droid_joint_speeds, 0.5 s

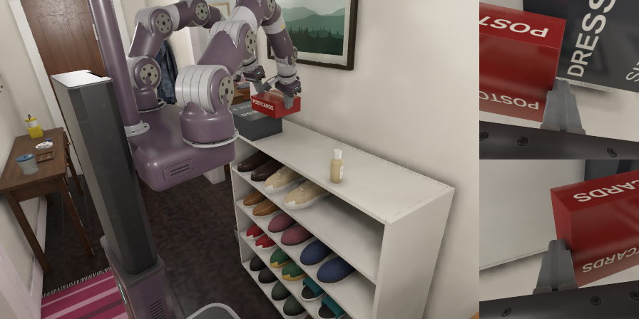R joints -23 58 -12 88 18 22 12, 598 53 170, 32 27 -91, 3 96 29, 0. L joints 10 33 36 59 16 33 -30, 626 242 181, 35 -9 -93, 14 99 -4, 0. Torso joints 934. Camera -269 -778 527, 53 73 -44, 78 -62 -9

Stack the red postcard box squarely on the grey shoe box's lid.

[-0.38, 0.36, -0.08, -0.68, -0.55, 0.34, 0.87, 1.00, 0.43, 0.26, -0.15, -0.27, 0.15, 0.28, -0.51, 1.00, 0.000]
